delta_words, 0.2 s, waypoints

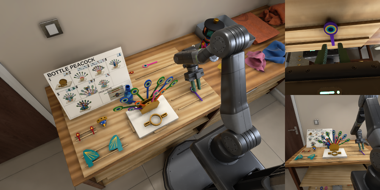R 356 883 605, 30 76 -57, 88 0 47, 26. Base. Camera 944, 1 85 53, 100 -2 0

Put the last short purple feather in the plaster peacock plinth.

R right 7 down 16 near 12 tipaway 0 close 5 B500500500
